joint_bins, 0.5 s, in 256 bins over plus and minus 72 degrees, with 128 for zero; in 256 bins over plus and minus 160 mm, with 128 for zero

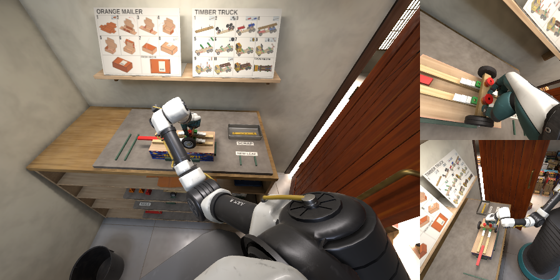R joints 37 -8 84 -35 -94 42, 572 -253 186, 0 1 -100, 65 -76 -1, 16, tips 15 25 124, 16 68 125, 7 45 63, -9 43 56, -22 42 51. Torso joints 445. Base. Head -33 46. Camera 60 -46 689, 59 -37 -72, -54 -84 0

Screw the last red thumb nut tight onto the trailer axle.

125 156 144 215 127 45 44 128 128 128 127 129 128 128 127 136 127 126 133 129 125 133 128 128 128 128 128 128
